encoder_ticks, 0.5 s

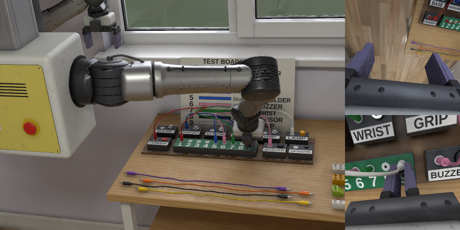R joints 79 71 -121 93 59 -26 45, 494 -502 54, 45 1 -89, 1 -100 -1, 11. L joints 83 11 -64 91 83 -115 78, 507 -8 399, 0 0 -100, 0 -100 0, 94. Torso joints 490. Base. Camera -1072 -758 974, 85 28 -45, 27 -96 -9
2949,2855,669,3103,2714,1751,2556,11,2994,2168,1325,3087,2994,738,2931,94,490,0,0,2048

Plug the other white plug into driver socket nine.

2955,2850,667,3100,2733,1733,2545,26,2994,2168,1325,3086,2994,737,2931,94,490,0,0,2048
